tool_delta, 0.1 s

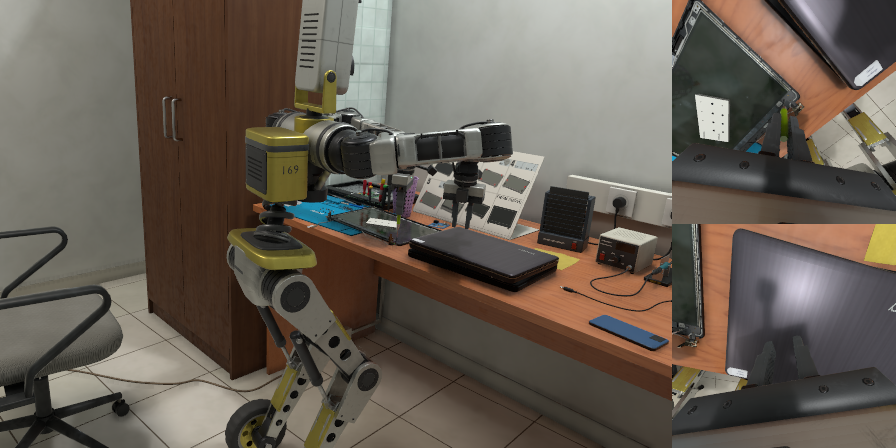R 384 463 1588, 2 100 5, 93 0 -37, 26. L 218 461 1702, -2 100 2, -31 1 -95, 10. Base. Camera 1320, 1 29 96, 100 -4 0

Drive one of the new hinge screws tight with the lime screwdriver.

R500500500 L500500502500500547490 B500500500
